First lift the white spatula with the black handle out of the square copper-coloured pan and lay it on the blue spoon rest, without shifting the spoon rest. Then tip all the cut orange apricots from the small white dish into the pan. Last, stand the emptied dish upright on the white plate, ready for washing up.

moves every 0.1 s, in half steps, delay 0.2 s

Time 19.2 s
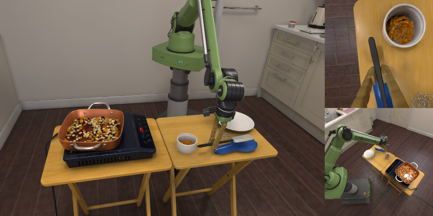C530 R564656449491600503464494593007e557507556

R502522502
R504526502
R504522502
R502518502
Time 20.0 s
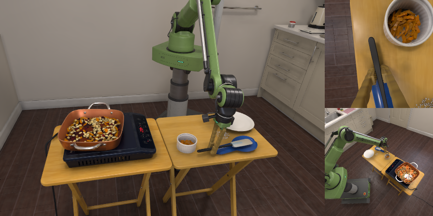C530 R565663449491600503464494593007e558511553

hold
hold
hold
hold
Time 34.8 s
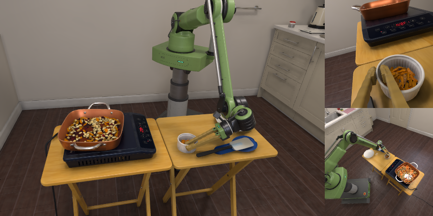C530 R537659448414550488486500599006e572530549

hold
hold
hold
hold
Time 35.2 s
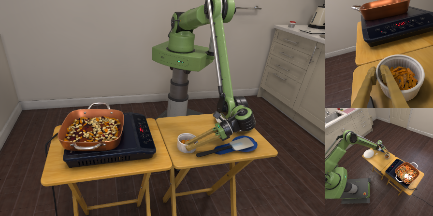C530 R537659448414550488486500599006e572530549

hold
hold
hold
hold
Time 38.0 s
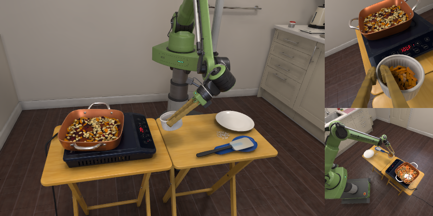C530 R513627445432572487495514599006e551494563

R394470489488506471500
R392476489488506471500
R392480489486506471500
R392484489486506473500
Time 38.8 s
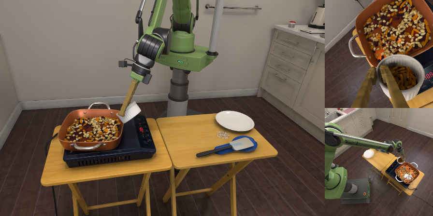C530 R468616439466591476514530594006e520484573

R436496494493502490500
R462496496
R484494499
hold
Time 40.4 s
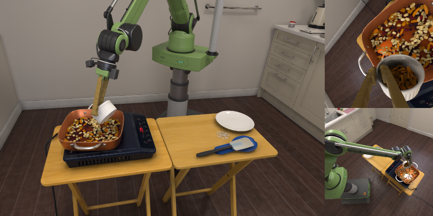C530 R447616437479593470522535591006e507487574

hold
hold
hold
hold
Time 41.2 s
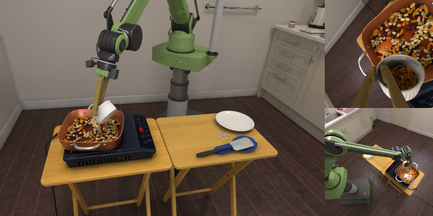C530 R447616437479593470522535591006e507487574

hold
hold
hold
hold
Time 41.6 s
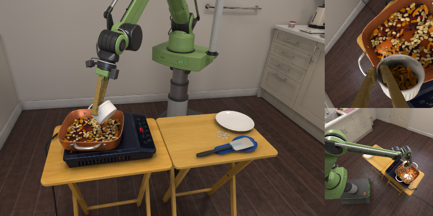C530 R447616437479593470522535591006e507487574

hold
hold
hold
hold
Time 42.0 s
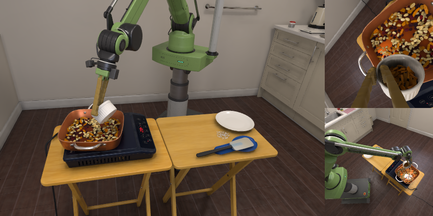C530 R447616437479593470522535591006e507487574

hold
hold
hold
hold
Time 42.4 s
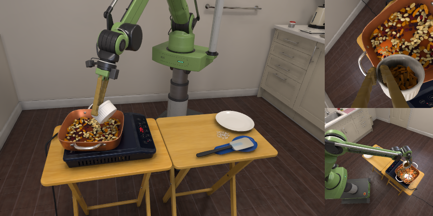C530 R447616437479593470522535591006e507487574

hold
hold
hold
hold
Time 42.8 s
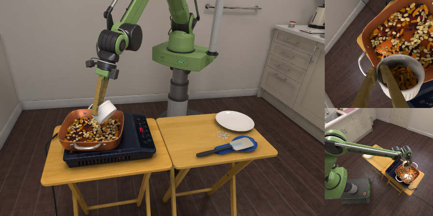C530 R447616437479593470522535591006e507487574

hold
hold
hold
hold
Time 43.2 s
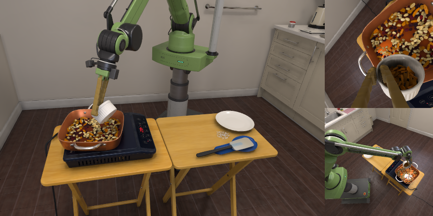C530 R447616437479593470522535591006e507487574

hold
hold
hold
hold
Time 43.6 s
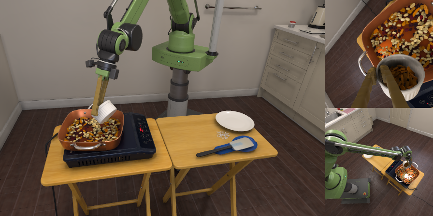C530 R447616437479593470522535591006e507487574

hold
hold
hold
hold
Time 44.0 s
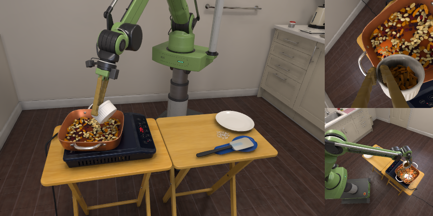C530 R447616437479593470522535591006e507487574

hold
hold
hold
hold
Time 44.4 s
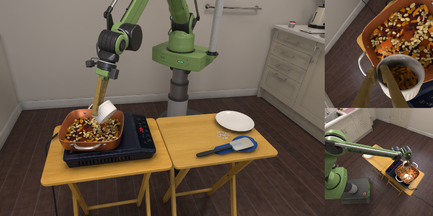C530 R447616437479593470522535591006e507487574

hold
hold
hold
hold
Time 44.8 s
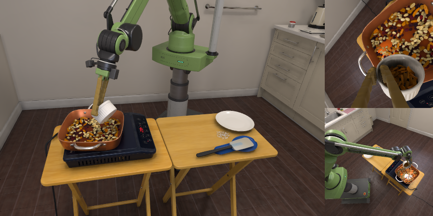C530 R447616437479593470522535591006e507487574

hold
hold
hold
hold
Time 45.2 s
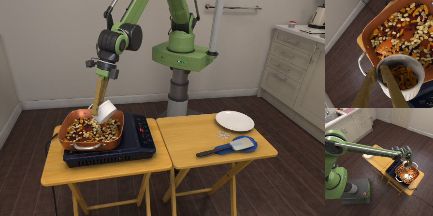C530 R447616437479593470522535591006e507487574

hold
hold
hold
R500494502498500494500
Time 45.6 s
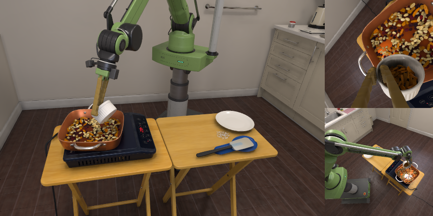C530 R447616437479593470522535591006e507487574

R498494504495500488500
R492494507489500479500
R487496509484500473500
R483498511482500467500
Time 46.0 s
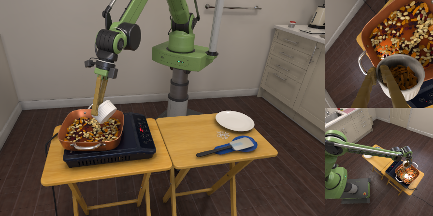C530 R447616437483593468524535591006e506487575

R483498511482500467500
R481500511482500467500
R481502513482500467500
R481504513482500465500
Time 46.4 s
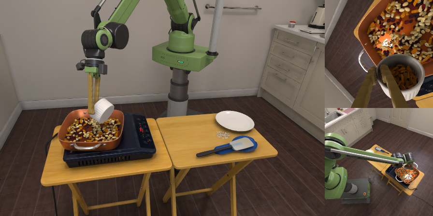C530 R444616439502590457532540586006e499487578

R479504513482500465500
R479504513482500467500
R479506513480498467500
R481504513480498467500
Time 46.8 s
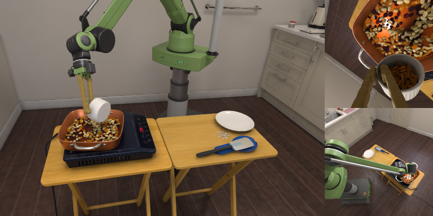C530 R439617441523581446543542580006e489491580

R479504513482500465500
R481500513482500465500
R481500513482500467500
R483500511482500467500
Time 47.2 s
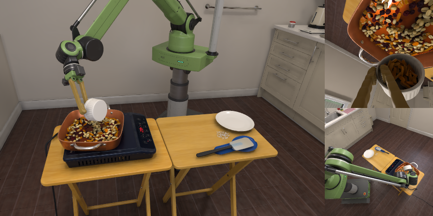C530 R435619443541564435553541574006e478499580

R485500509482498467500
R487502509482498467500
R487502509482500467500
R488502507482500467500
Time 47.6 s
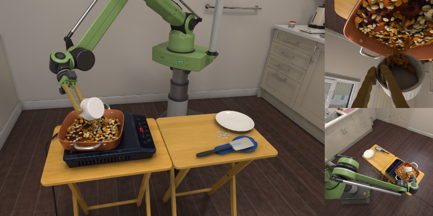C530 R431619445554544428562537569006e469509580

R488504507482500467500
R492504507484500473500
R493504508487500479500
R496500506493500486500
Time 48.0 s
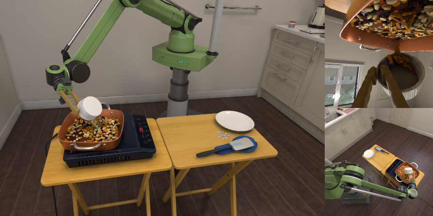C530 R428621447562520424570529565006e462523578

R498500502497500492500
hold
hold
hold
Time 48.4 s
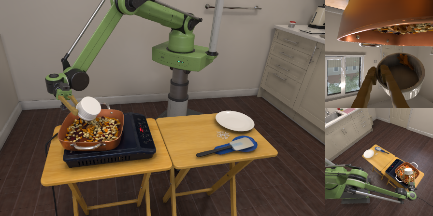C530 R427621448563508423573525563006e459530577

hold
hold
hold
hold
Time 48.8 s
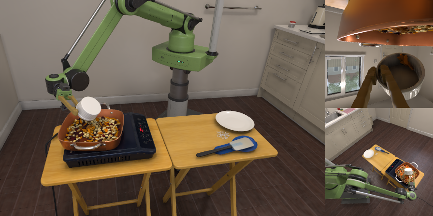C530 R427622448563508423573525563006e459530577

hold
hold
hold
hold
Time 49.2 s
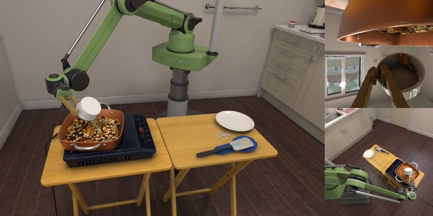C530 R427622448563508423573525563006e459530577

R494482506497500492500
R485466509491500483500
R475452514486500475500
R473446518482500471500
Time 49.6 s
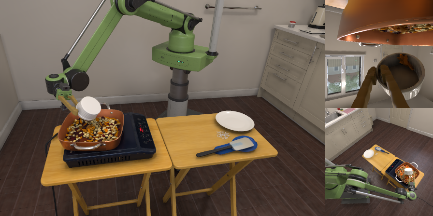C530 R427621448564506423574525563006e459530578

R473448518482500469500
R477458515484500471500
R485474509487500479500
R494486506491500487500
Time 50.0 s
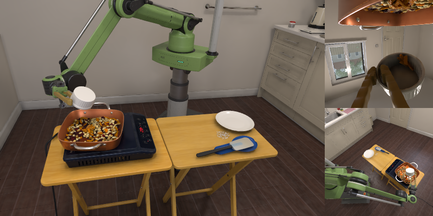C530 R421611451563485424578517561006e456534579

R498494502496500494500
hold
hold
hold
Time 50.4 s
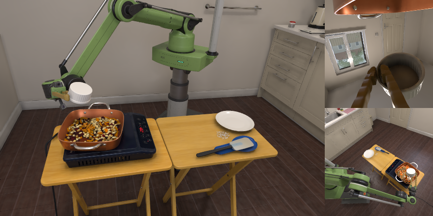C530 R419607452561473425579512560006e455538578

hold
hold
hold
hold
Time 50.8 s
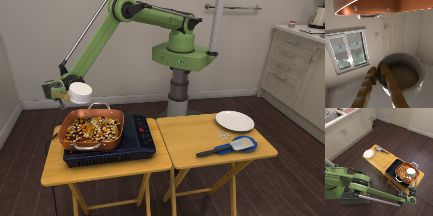C530 R419608452560473425579512560006e455538578

hold
hold
hold
R502496502
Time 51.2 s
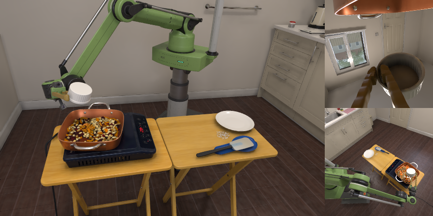C530 R419608452561474425579512560006e455538578

hold
hold
hold
hold
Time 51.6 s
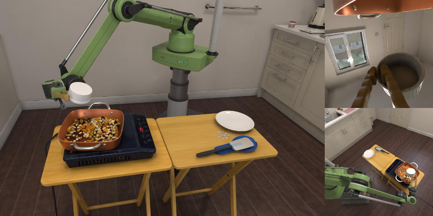C530 R419607452560474425579512560006e455538578

hold
hold
hold
hold
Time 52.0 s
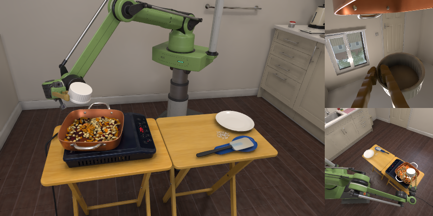C530 R419607452561474425579512560006e455538578

hold
hold
hold
hold
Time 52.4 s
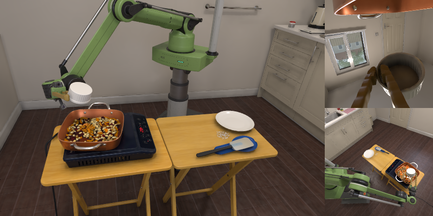C530 R419607452561474425579512560006e455538578

hold
hold
hold
hold
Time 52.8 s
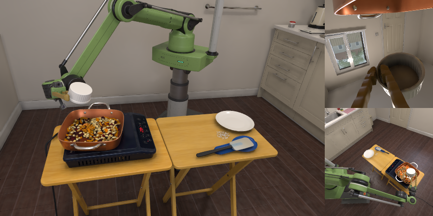C530 R419607452561474425579512560006e455538578

hold
hold
hold
hold
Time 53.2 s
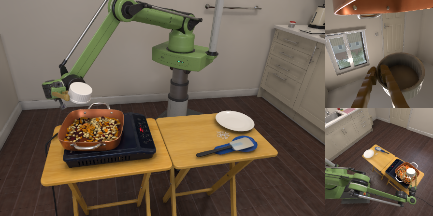C530 R419607452561474425579512560006e455538578

hold
hold
hold
hold
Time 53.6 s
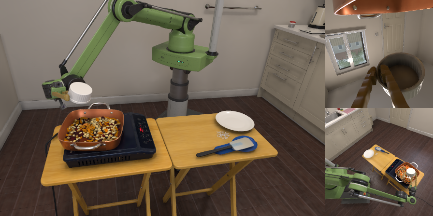C530 R419607452561474425579512560006e455538578

hold
hold
hold
hold
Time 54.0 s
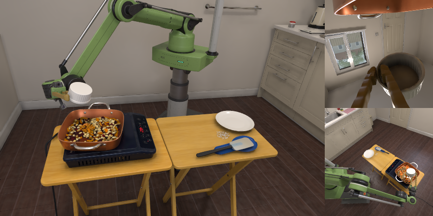C530 R419607452561474425579512560006e455538578

hold
hold
hold
hold
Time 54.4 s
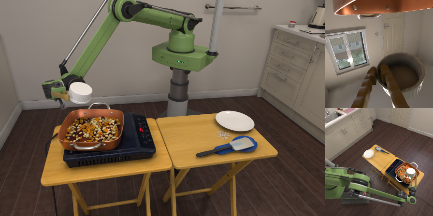C530 R419607452561474425579512560006e455538578

hold
hold
hold
hold
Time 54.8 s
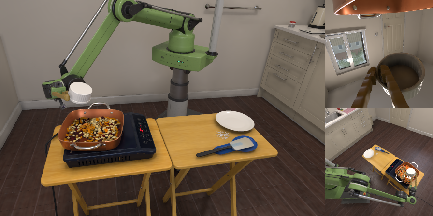C530 R419607452561474425579512560006e455538578

hold
hold
hold
hold
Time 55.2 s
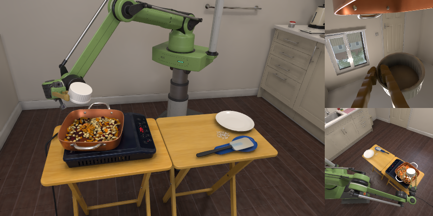C530 R419607452561474425579512560006e455538578

hold
hold
hold
hold
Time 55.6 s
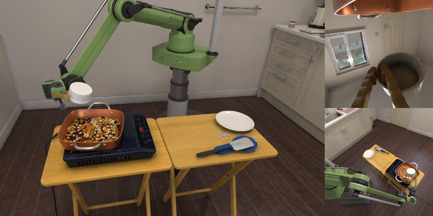C530 R419607452561474425579512560006e455538578

hold
hold
hold
hold
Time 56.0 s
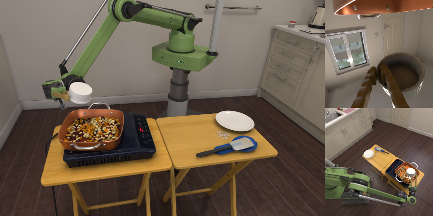C530 R419607452561474425579512560006e455538578

hold
hold
hold
hold
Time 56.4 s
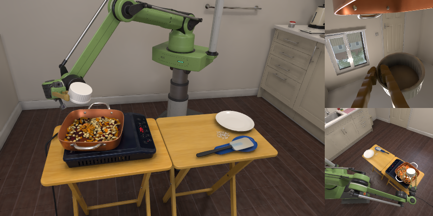C530 R419607452561474425579512560006e455538578

hold
hold
hold
hold
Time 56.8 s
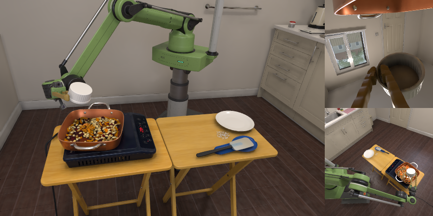C530 R419607452561474425579512560006e455538578

hold
hold
hold
hold
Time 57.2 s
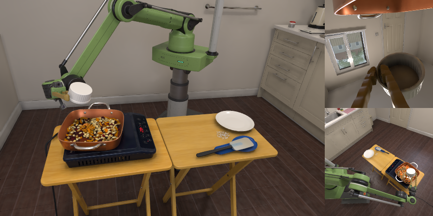C530 R419607452561474425579512560006e455538578

hold
hold
hold
hold
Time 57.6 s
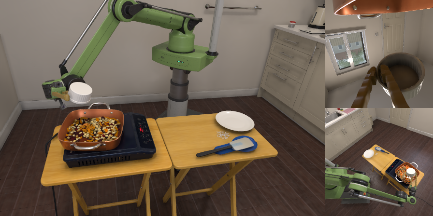C530 R419607452561474425579512560006e455538578

hold
hold
hold
hold
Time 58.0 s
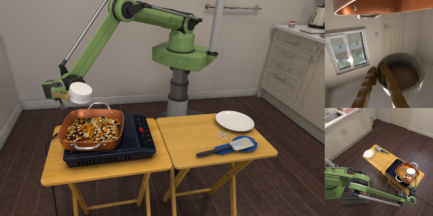C530 R419607452561474425579512560006e455538578

hold
hold
hold
hold
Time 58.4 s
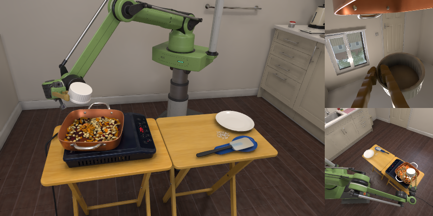C530 R419607452561474425579512560006e455538578

hold
hold
hold
hold
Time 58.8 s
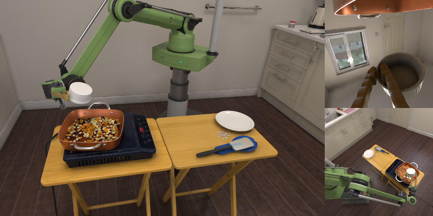C530 R419607452561474425579512560006e455538578

hold
hold
hold
hold
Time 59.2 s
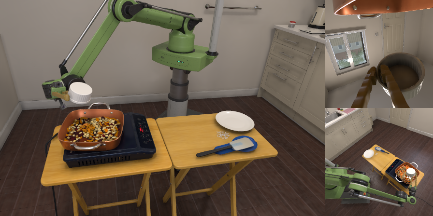C530 R419607452561474425579512560006e455538578

hold
hold
hold
hold
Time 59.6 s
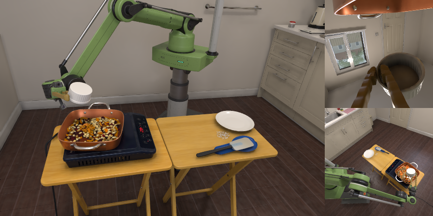C530 R419607452561474425579512560006e455538578

hold
hold
hold
hold
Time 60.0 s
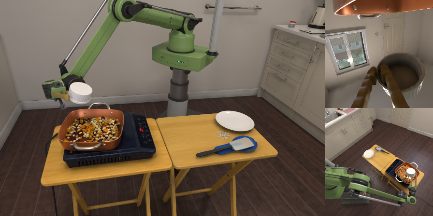C530 R419607452561474425579512560006e455538578

R506478502
R514458505502500502500
R537442510505498510500
R561438516509498517500
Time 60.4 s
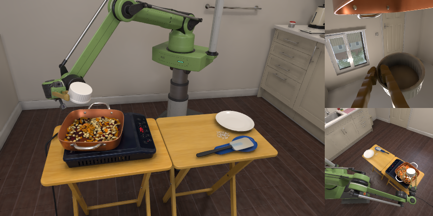C530 R419606452560473425579512560006e455537578

R587456522514496527500
R605482527520494537500
R610504527523492542500
R614510529523492544500
